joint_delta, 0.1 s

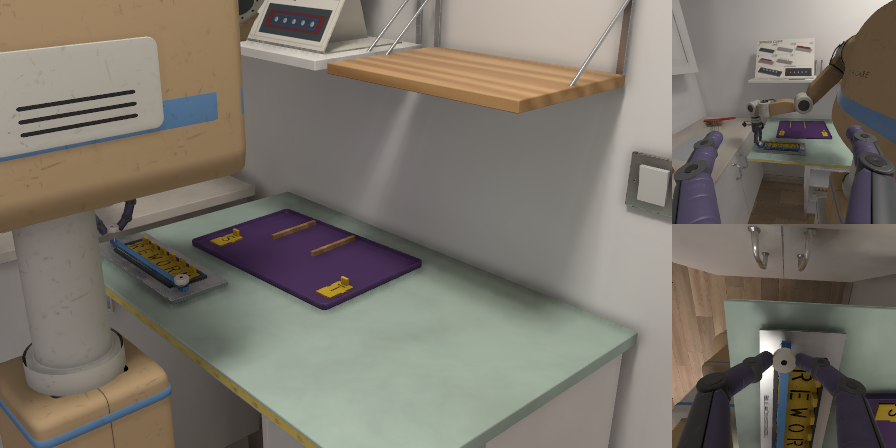R joints 35 -3 -3 54 26 -90 68, 477 -276 54, 0 0 -100, 0 -100 0, 20, tips 0 -19 146, 0 18 146. L joints -13 52 39 131 -66 50 152, 249 233 444, 12 -99 -7, -99 -12 2, 126, tips 0 75 146, 0 -74 147. Torso joints 724. Base. Camera -879 311 614, 70 -61 -37, -66 -75 -1

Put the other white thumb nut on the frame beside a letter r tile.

R499501500503501498499485t500508497i500488496 B500500500
